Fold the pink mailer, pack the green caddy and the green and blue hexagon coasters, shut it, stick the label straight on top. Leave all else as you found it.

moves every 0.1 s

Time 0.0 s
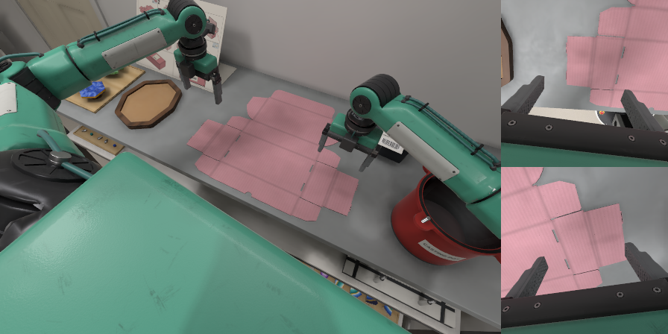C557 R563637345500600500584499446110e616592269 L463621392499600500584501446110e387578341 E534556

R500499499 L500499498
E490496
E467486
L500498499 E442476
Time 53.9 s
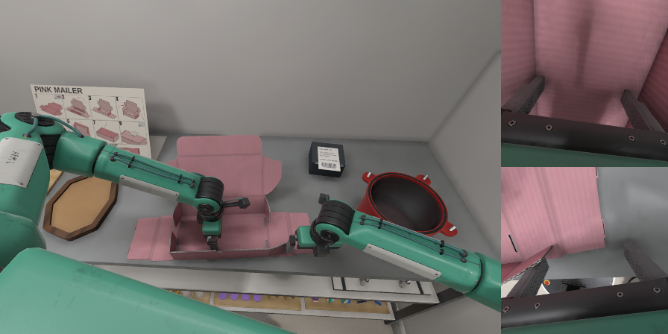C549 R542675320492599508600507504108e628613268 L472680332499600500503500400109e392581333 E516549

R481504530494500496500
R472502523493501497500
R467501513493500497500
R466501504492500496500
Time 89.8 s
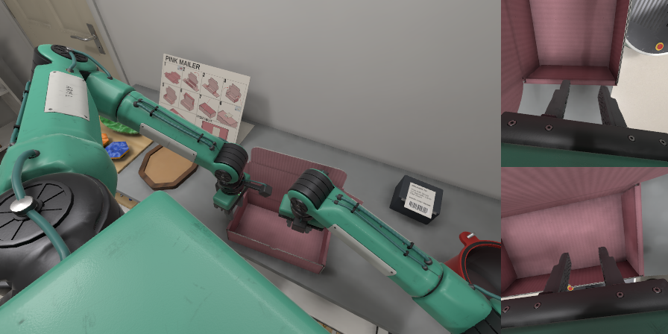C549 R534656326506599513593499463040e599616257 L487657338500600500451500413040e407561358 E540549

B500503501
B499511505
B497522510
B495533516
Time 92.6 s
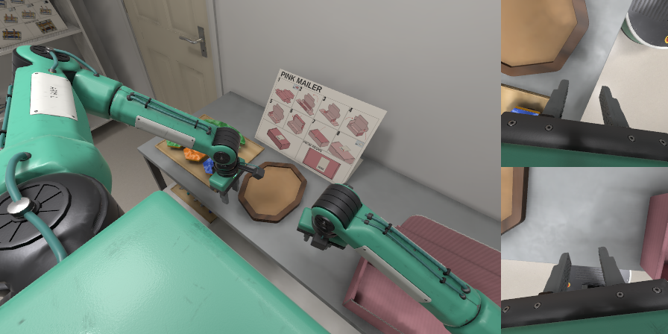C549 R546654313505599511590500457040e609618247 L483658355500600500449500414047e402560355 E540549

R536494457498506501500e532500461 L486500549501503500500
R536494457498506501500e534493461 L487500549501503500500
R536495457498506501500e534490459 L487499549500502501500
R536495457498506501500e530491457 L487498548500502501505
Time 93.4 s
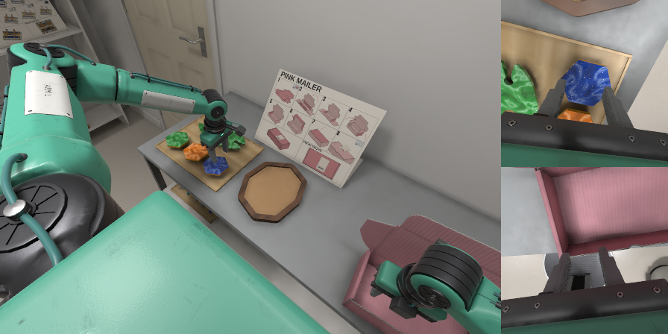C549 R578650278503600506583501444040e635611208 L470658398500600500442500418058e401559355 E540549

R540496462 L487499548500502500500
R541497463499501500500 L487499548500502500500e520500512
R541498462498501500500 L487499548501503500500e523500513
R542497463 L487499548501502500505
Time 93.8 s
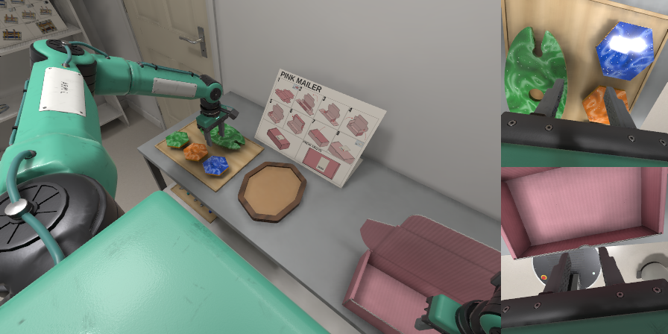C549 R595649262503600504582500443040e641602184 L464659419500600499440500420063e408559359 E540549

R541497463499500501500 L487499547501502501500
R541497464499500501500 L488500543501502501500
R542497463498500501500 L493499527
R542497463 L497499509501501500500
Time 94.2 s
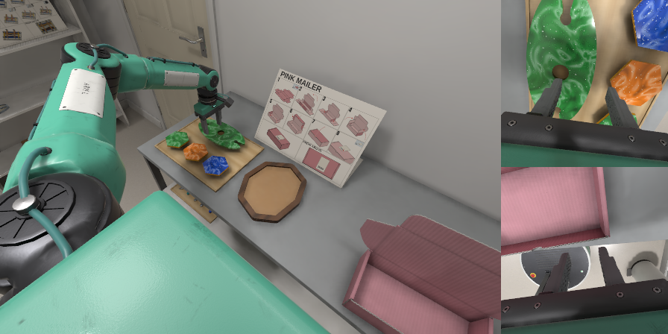C549 R613648247501600502582500443040e642588160 L460659434500600499438499422062e417562363 E540549

R541497463499500500500
R540497463499500500500
R541497464499500501500
R539497467499500501500
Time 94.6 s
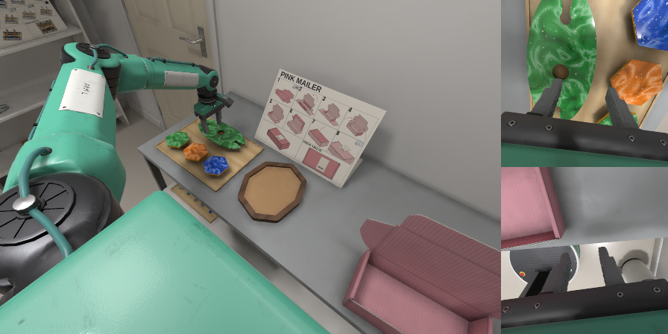C549 R631647233500600501582501443040e638573143 L460659435500600500437500422062e417562364 E540549

R525498478
hold
hold
hold
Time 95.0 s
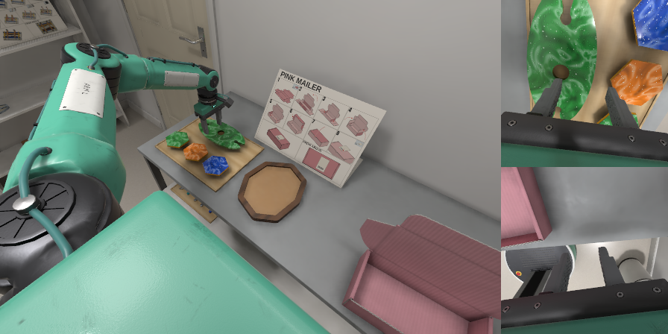C549 R635647229500600501582500443040e636568138 L460659435500600500437500422062e417562364 E540549

hold
hold
L499498499
R499500499 L498498499
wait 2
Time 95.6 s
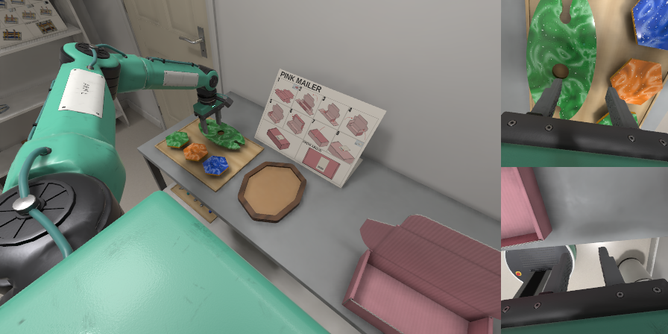C549 R635647229500600501582500443040e636568138 L460659435500600500437500422062e417562364 E540549

hold
E491500
E468500
E437500
E412500
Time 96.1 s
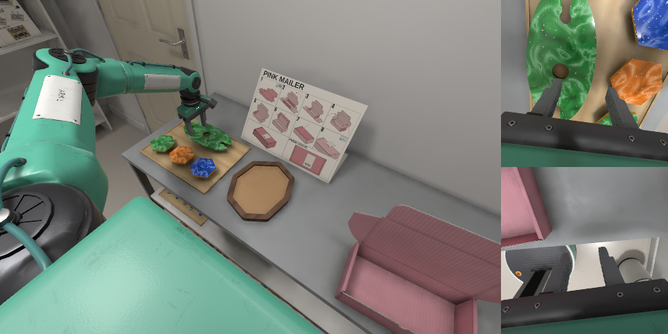C549 R634647244500600501588500452040e645568154 L437659429500600500446500416062e403562354 E534549

E405500
E420500
hold
hold
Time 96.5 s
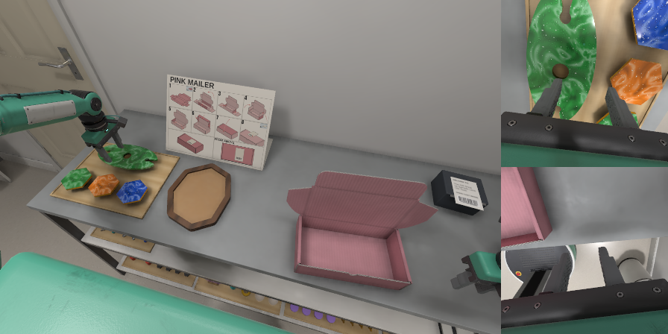C549 R621647288500600501599500485040e662568208 L372659395500600500479500402062e366562312 E514549

hold
hold
hold
hold
hold
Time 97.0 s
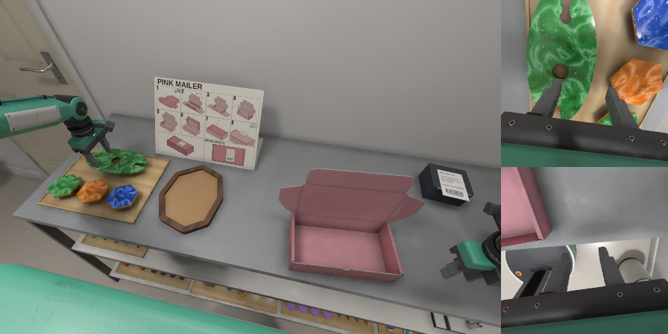C549 R619647292500600501599500488040e663568212 L368659391500600500481500402062e363562308 E512549

L500515503
L499531506
L499530505e516516516
L499520502e511509510
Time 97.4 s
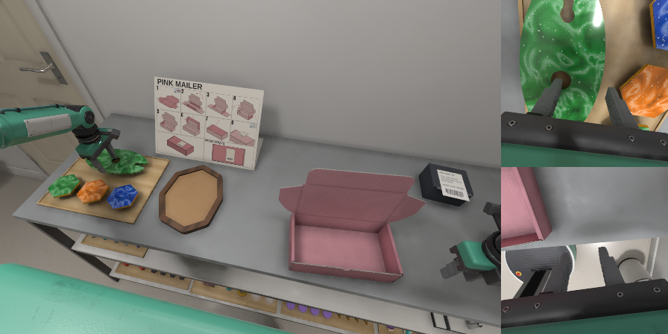C549 R619647292500600500599500488040e663568212 L367670393500600500481500402062e369568313 E512549

L500513499
L500511498
L501506499
L501502499
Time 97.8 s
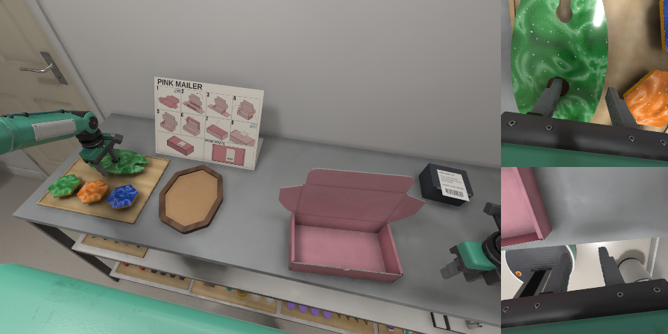C549 R619647292500600501599500488040e663568212 L367674393500600500481500402062e370570314 E512549

hold
L500498499500500500478
hold
hold
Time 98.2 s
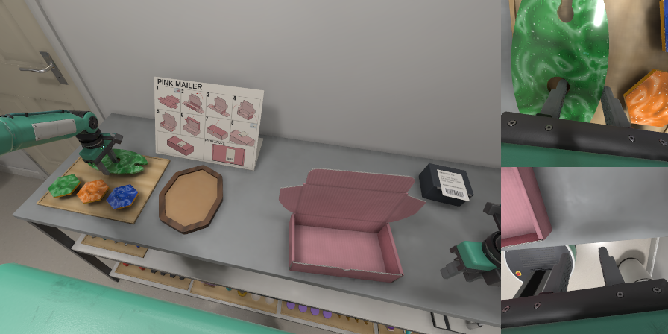C549 R619647292500600501599500488040e663568212 L367674393500600500481500402048e370570314 E512549

L500499499
hold
hold
L500499499500500500490
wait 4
L501486499
L503472497
L512462491
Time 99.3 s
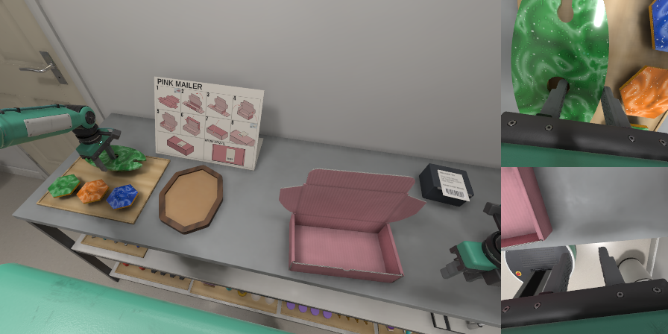C549 R619647291500600500599500488040e663568212 L368667392500600500481500402048e368567312 E512549

L522460485
L534471478e486481485
L543486474e491487490
L547496472500499500500e494493493
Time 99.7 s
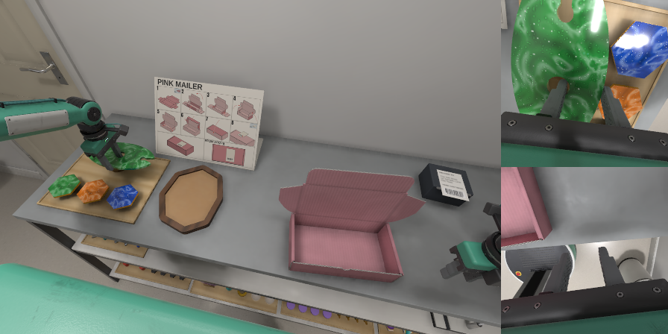C549 R619647292500600501599500488040e663568212 L384657384499600500482500402048e361559306 E512549

L547498471e496496495
L547498471500499499500e498498498
L547498470e500498501
L548498470e503499505
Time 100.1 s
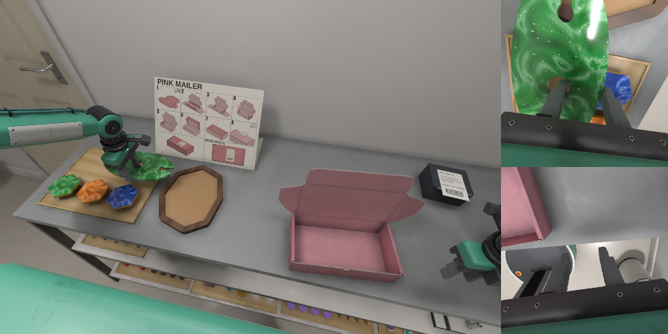C549 R619647292500600500599500488040e663568212 L404657371500600500483500401048e360558303 E512549

L548498471e505499507
L547499471500499500500e507499510
L547499471e509500512
L547498471500499499500e511501515
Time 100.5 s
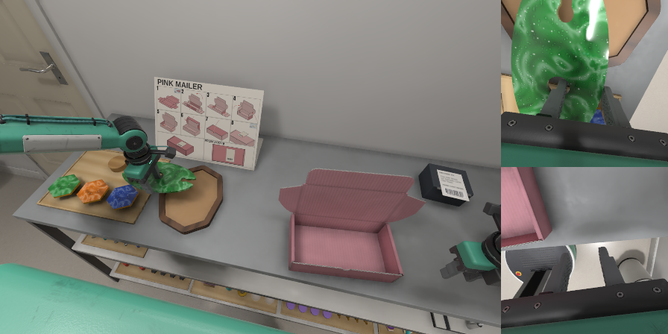C549 R619647292500600500599500488040e662568212 L425657359499600500484500401048e362557307 E512549

L547498471e514501517
L547498471e518501520
L547498471e521501523
L547498471500499500500
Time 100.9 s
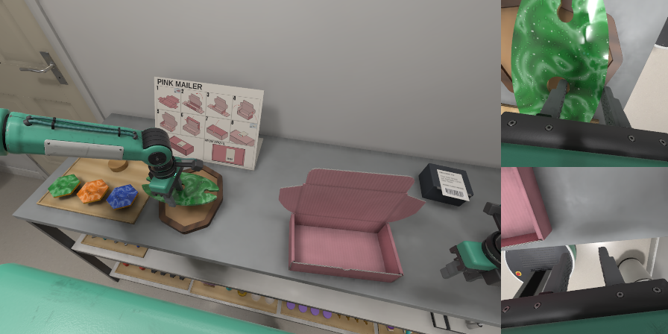C549 R619647292500600501599500488040e662568212 L445656348499600500485500401048e369557315 E512549

L548498471
L547498471500499499500
L547498471e534504526
R499499499 L547498471
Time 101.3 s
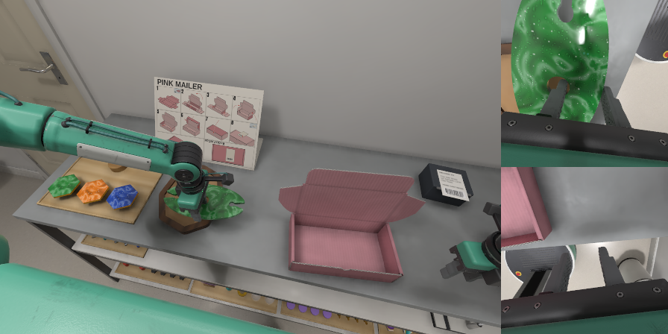C549 R619647292500600501599500488040e662568212 L465656336499600500486500401048e381560326 E512549

L547499471
L547499470500499499500
L547498470e547510522
L547497470e550507521
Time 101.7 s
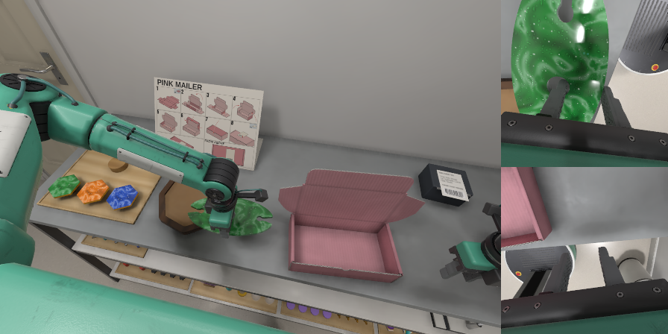C549 R619647292500600501599500488040e662568212 L485656324500600500487500401048e399564336 E512549

L547498470
L547498472500499499500
L548498474
L549499477e556511508
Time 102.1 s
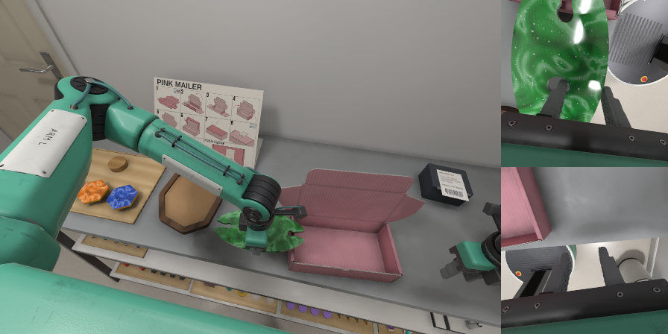C549 R619647292500600501599500488040e662568212 L506655313500600500488500401048e422569343 E512549

L550499481e557508505
L552499485e556509501
L552499489e552509498
L552500493500499499500e550508495
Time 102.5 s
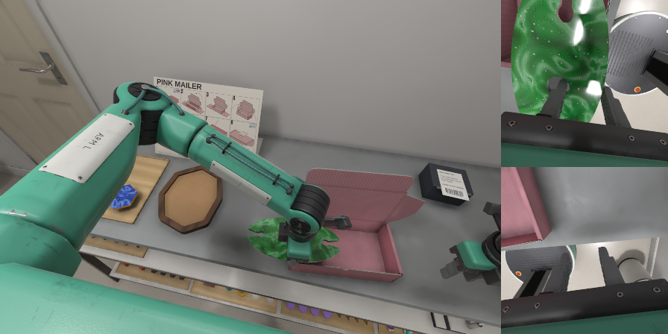C549 R618647292500600501599500488040e662568212 L529655308499600500488500401048e446572344 E512549

L553500496e550507492
L553500497e550507489
L553500497e548506487
L553501498
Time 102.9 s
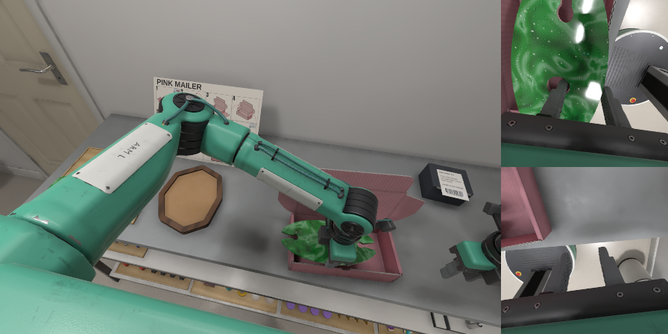C549 R618647292500600501599500488040e662568212 L552657307499600499489499401048e467575340 E512549

L549500499
L530499499
L509499500
hold
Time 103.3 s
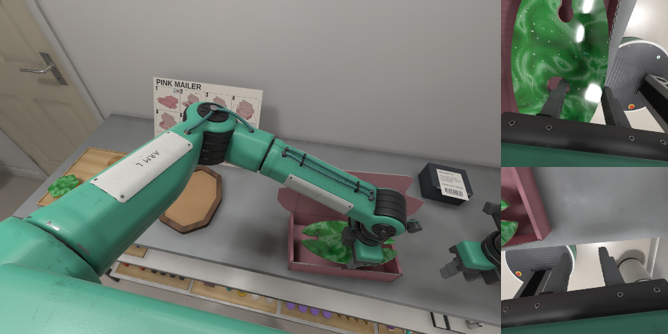C549 R618647292500600501599501488040e661568213 L563657307500600500489500401048e478577335 E512549

hold
hold
hold
hold
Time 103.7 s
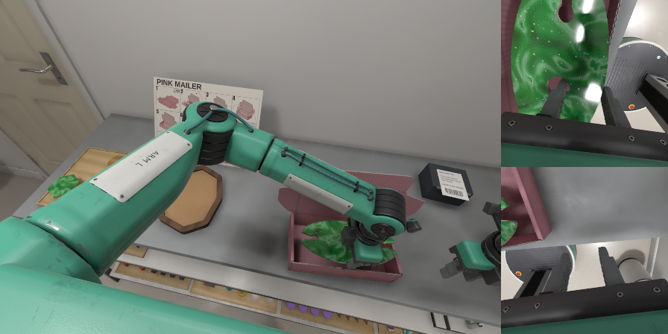C549 R618647292500600501599501488040e661568213 L563657307500600500489500401048e478577335 E512549

L499499500
hold
L498499500
hold
hold
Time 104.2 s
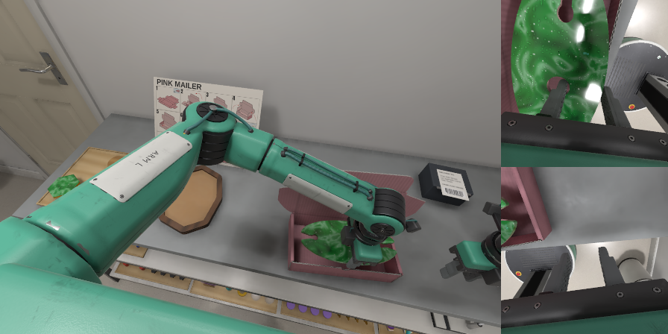C549 R618647292500600501599500488040e662568213 L563657308500600500489500401048e478577335 E512549

L497509509
L496521517
L496529514
L498531505
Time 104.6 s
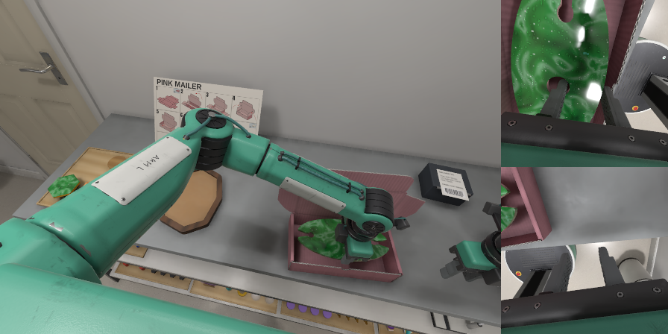C549 R618647292500600501599500488040e662568213 L562665312500600499489499401048e477582335 E512549

L499531500501500500500e507517492
L499530499e507515492
L499522499e505512494
L499514499
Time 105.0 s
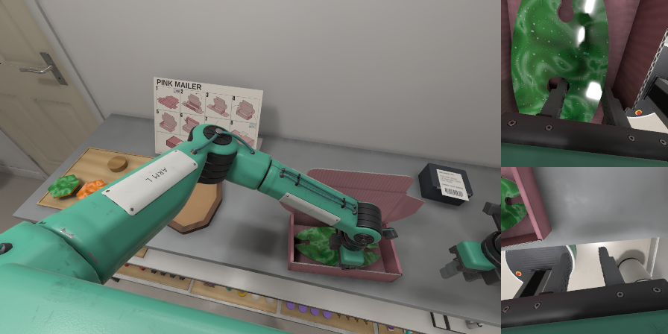C549 R618647292500600501599500488040e661568213 L562678313500600500489500401048e479588332 E512549

L499506499
hold
hold
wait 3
R498498499 L498498500
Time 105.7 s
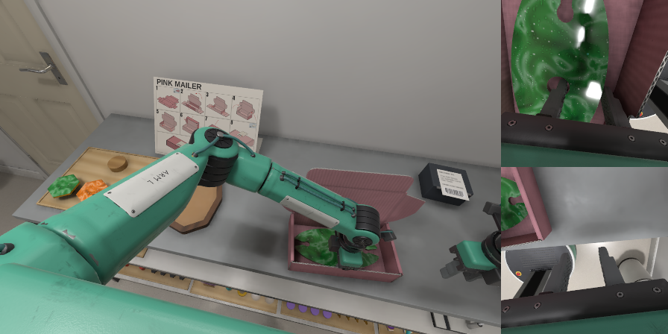C549 R618647292500600501599500488040e662568213 L562680312500600500489500401048e479589331 E512549

hold
hold
hold
R499499500 L499499499500500500510
L499499499500500500508
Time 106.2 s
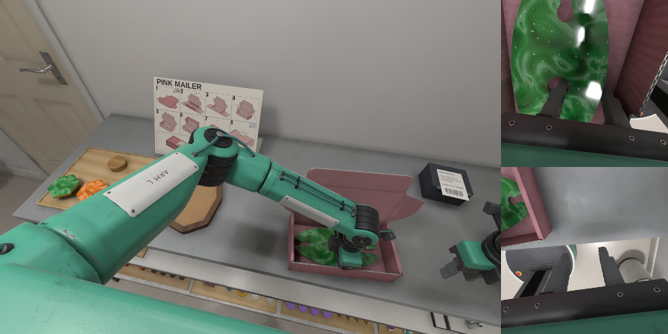C549 R618647292500600501599500488040e662568213 L562680313500600500489500401056e479589332 E512549

hold
hold
hold
hold
L499490499
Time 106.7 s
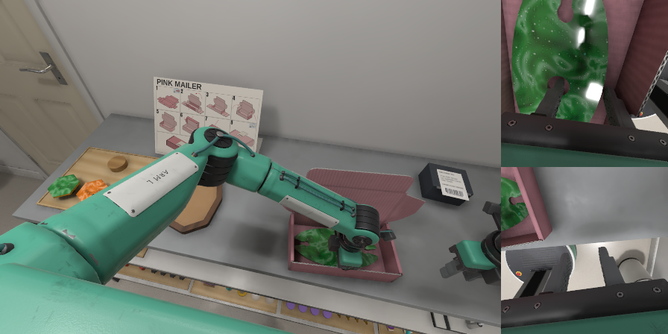C549 R618647292500600501599500488040e662568213 L562680313500600500489500401056e479589332 E512549

L499474499
L496460498
L492452498500499500500e491471512
L479458500500496500503
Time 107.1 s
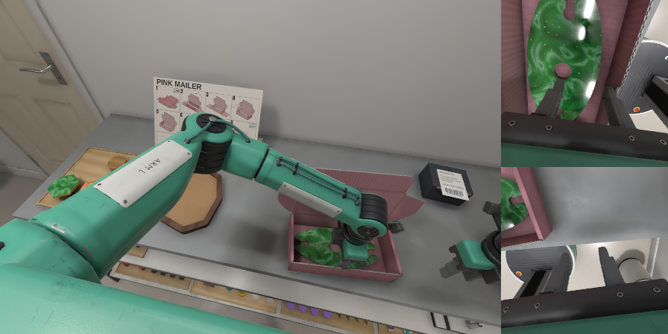C549 R618647292500600501599501488040e661568213 L560665312500600500489500401056e476581335 E512549

L462475503500493500500
L448491506500491500500
L444498507500490500500e451495513
L444500507499490500505e451494510
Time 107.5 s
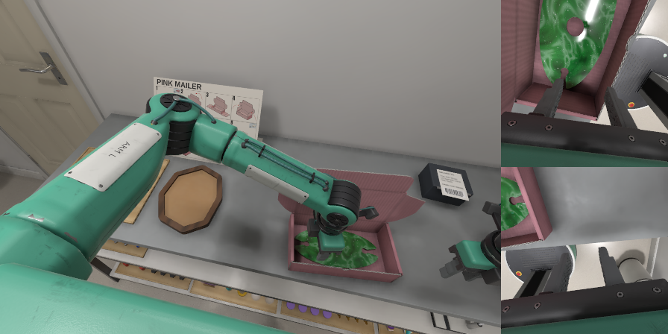C549 R618647292500600501599501488040e662568213 L541659314500600501502501400059e458576342 E512549

L444500507499490501500
L445500507500490501500
L445500507500490500500
L444500508500490500505
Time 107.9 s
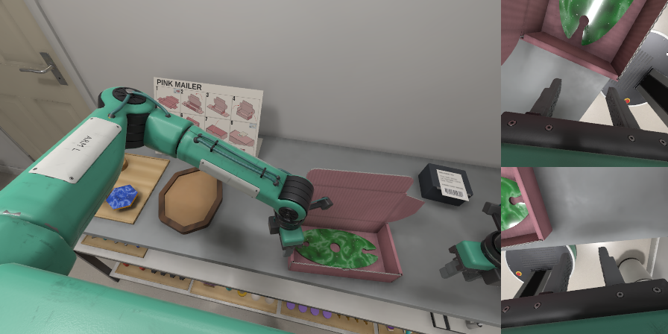C549 R618647292500600501599501488040e662568213 L518659317500600500517500401064e435574344 E512549

L443500508500490501500e445494495
L445500509500490501500e448492492
L446499510500490500500e446491488
L445500511500490500505e445491484
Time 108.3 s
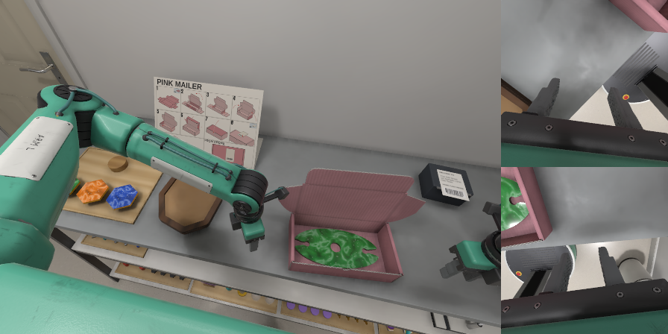C549 R618647292500600501599501488040e662568212 L495659320500600500531500405069e411571340 E512549

L444500512500490501500
L444500513500490501500
L445499513500490500500
R499499499 L446499514500490500505e451490470
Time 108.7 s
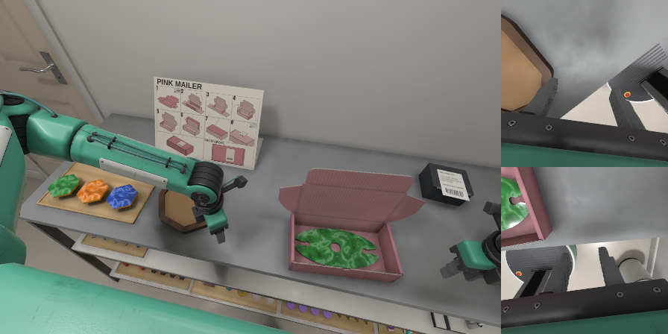C549 R619647292500600501599501488040e662568212 L472658326500600500545500411074e387568329 E512549

L446500514500490500500e454488468
L446500514500490501500
L445499514500490501500
L445499515500490500505
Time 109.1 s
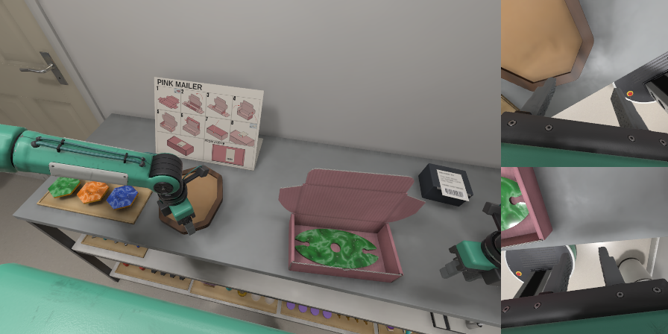C549 R619647292500600501599500488040e662568213 L449659332500600500558500419079e368564314 E512549

L446499515500490500500
L446499514500490501500
L446499514500490501500
L446499514501490500505e480493468
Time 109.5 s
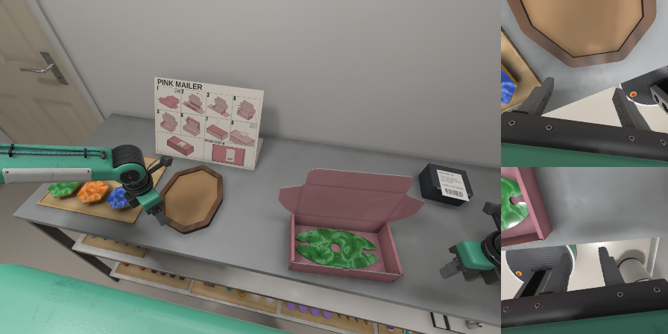C549 R619647292500600501599500488040e662568213 L426659338500600499570500428084e355562297 E512549

L446499515501490500500
L447499516500491501500
L448500516500491501500
L448500517500490500505
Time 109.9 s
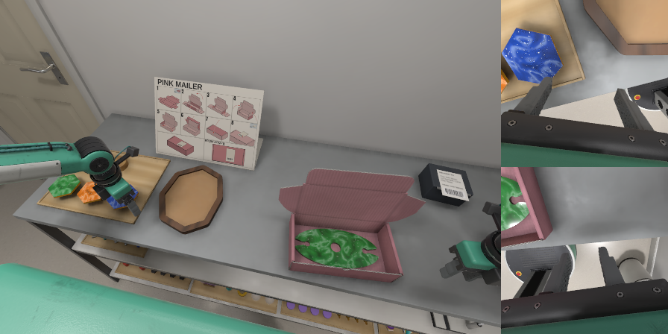C549 R619647292500600501599500488040e663568213 L404659345500600500579500439089e349560285 E512549

L448500518500490500500
L448500519500490500500
L449500520501490501500
L449500520501490501505
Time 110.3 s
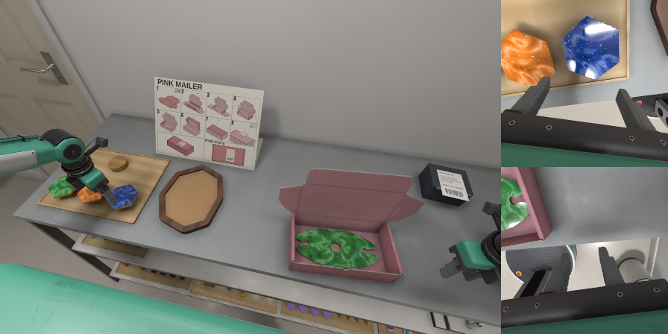C549 R619647292500600501599500488040e663568213 L381659353500600500587500452094e347560280 E512549

L450500520500490500500
L450500521500491500500
L450500521501491501500e504500512
L451500521501490501505e506499516
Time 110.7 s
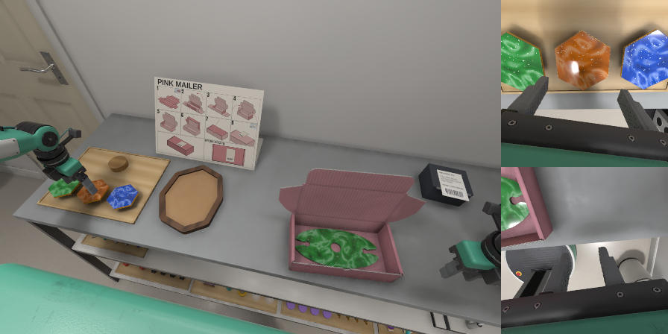C549 R619647292500600501599500488040e663568213 L360660362500600500593500464099e348561282 E512549

L451500521500490500500
L451500521500491500500
L450500520501491501500
L462500515501492501500
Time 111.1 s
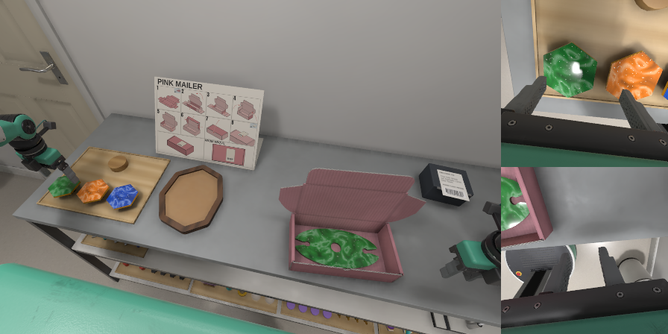C549 R619647292500600501599500488040e663568213 L338660371501600500598499478104e352562291 E512549

L482500507
L497499501500499501503
hold
hold
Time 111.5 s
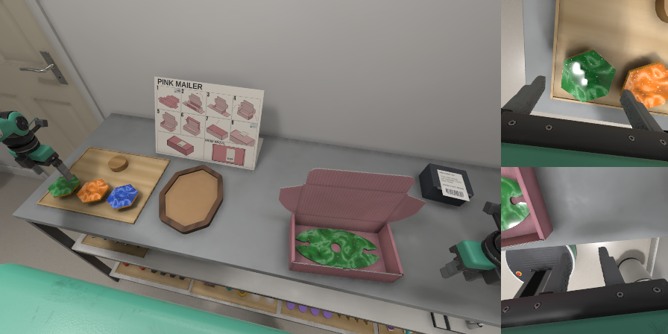C549 R619647292500600501599500488040e663568213 L333661373500600500598500482107e354563294 E512549

hold
hold
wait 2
R502500499 L502498498
hold
